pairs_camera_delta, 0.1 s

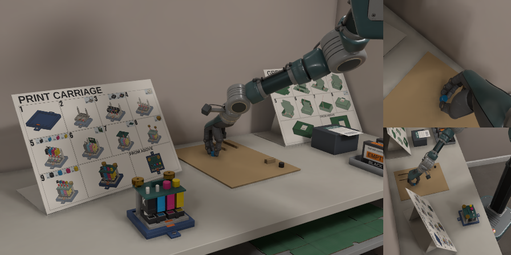R 73 78 1327, -1 96 27, -49 -24 83, 11, tips 15 31 125, 24 58 126, 6 57 126, -10 40 66, -21 39 60. Base. Camera 445, 1 -97 -26

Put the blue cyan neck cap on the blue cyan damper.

position x=+0 y=+0 z=+0 grip=-11 thumb thumb_x=+1 thumb_y=+10 thumb_z=-3 index index_x=-1 index_y=-2 index_z=-2 middle middle_x=+0 middle_y=-1 middle_z=-2 ring ring_x=+0 ring_y=+0 ring_z=-3 little little_x=+1 little_y=+0 little_z=-3 | base forward=+0 left=+0 turn_left=+0.0
